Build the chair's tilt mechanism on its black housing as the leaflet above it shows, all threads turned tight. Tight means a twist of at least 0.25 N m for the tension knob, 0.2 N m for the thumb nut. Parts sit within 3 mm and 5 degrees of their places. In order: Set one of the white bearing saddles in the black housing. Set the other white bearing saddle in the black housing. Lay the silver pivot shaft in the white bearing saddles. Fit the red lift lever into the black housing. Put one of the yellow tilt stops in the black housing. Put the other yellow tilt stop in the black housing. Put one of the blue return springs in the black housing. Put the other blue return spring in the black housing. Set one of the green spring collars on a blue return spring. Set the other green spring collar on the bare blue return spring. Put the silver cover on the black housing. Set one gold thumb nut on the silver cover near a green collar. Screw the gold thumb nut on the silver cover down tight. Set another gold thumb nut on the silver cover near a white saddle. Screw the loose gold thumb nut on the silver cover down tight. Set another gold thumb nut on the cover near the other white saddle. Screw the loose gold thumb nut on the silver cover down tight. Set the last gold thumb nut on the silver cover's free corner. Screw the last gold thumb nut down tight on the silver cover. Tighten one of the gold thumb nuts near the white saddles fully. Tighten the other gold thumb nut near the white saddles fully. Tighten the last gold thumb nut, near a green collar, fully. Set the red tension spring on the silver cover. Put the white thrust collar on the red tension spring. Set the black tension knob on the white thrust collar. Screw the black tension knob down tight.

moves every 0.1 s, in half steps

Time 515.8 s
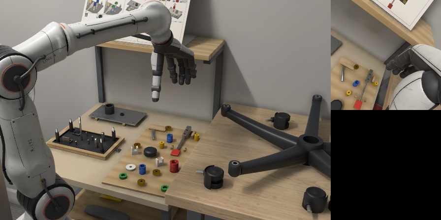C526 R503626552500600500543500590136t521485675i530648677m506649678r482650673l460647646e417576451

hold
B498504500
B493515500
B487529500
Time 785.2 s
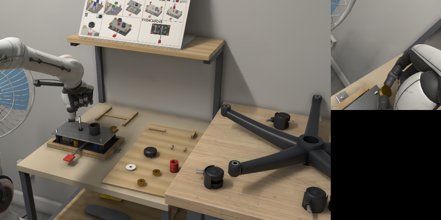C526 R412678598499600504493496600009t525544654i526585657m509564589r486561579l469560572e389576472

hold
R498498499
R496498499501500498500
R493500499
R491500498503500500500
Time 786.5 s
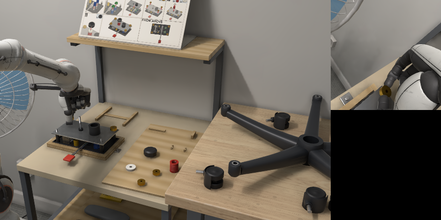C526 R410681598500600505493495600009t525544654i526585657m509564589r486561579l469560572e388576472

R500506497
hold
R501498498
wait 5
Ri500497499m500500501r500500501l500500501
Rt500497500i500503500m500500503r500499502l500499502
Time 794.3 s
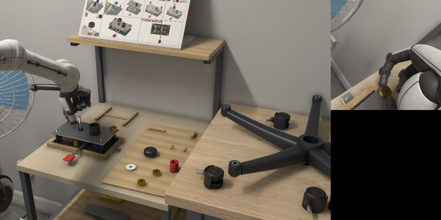C526 R410681598500600506493494600001t511549655i538581657m509563599r486559588l469557579e388576472

Rt506503499i496496498
Rt507503498i495497497
Rt508502498i494497497
Rt509503498i494497497
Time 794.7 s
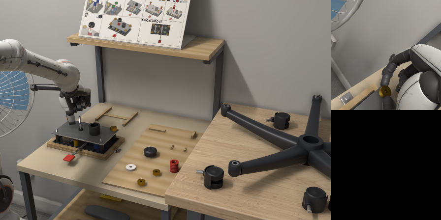C526 R410681598500600505493495600006t517546655i533583657m509563599r486559588l469557579e388576472

Rt509503498i494496498
Rt508504498i494495498
Rt508505498i496495498
Rt505500500i498500500
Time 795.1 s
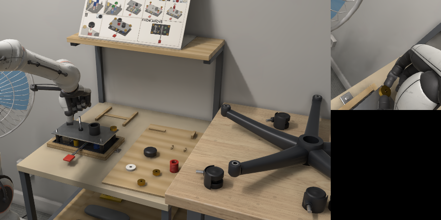C526 R410681598500600505493495600008t525544655i525585658m509563599r486559588l469557579e388576472

Rt503497500i499503500
Rt501496499i499505499
Rt499496499i501504499
Rt492498500i506501500
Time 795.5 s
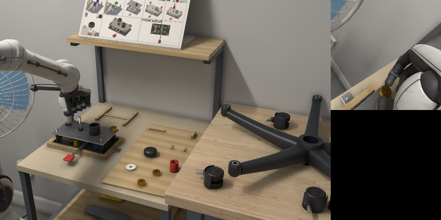C526 R410681598500600505493495600015t525540654i526590657m509563599r486559588l469557579e388576472

Rt486502500i512497500
Rt485506500i514494500
Rt490507500i509494500
Rt498507500i502494499
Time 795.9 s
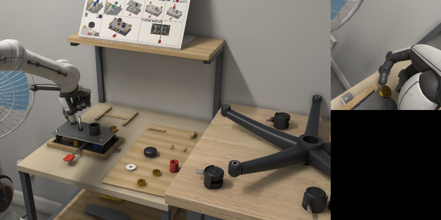C526 R410681598500600505493495600006t509546654i541583657m509563599r486559588l469557579e388576472

Rt504508499i497493498
Rt505508499i495493498
Rt505504499
Rt505503499i496496498
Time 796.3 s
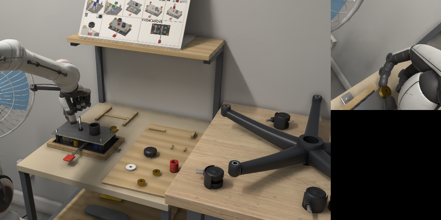C526 R410681598500600506493495600001t511550655i538580657m509563599r486559588l469557579e388576472

Rt507502499i496497498
Rt508502498i495497497
Rt509502498i494497498
Rt509503498i493497498
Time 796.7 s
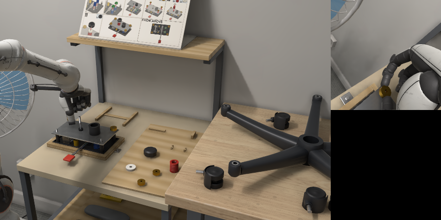C526 R410681599500600505493495600006t518546655i532583657m509563599r486559588l469557579e388576472

Rt509504498i493496498
Rt508505498
Rt507506498i498495498
Rt504499500i499502500
